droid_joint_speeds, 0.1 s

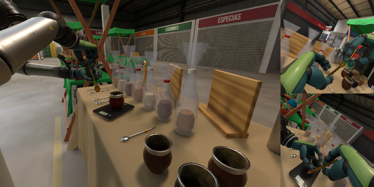R joints 58 2 -72 109 44 -55 21, 356 262 300, 6 40 -91, 22 89 40, 6, tips 15 34 124, 23 54 125, 6 58 125, -10 41 57, -22 41 51. L joints -50 25 25 130 137 -16 -40, 350 306 236, 63 -72 -28, -77 -53 -35, 20, tips 16 -29 124, 23 -65 125, 6 -64 124, -10 -42 56, -22 -41 51. Camera 642 -323 371, -9 95 -31, 100 10 1

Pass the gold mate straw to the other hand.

[0.00, -0.08, 0.00, -0.16, -0.01, 0.11, -0.07, 1.00, 0.000, 0.000, 0.000, 0.000, 0.000, 0.000, 0.000, 0.000, 0.000, 0.000, 0.000, 0.000, 0.000, 0.000, 0.000, -0.22, -0.33, 0.52, 0.02, -0.18, -0.54, 0.33, 0.69, 0.000, 0.000, 0.000, 0.005, -0.010, 0.005, 0.000, 0.000, 0.000, 0.000, 0.005, 0.015, 0.004, 0.004, 0.014]
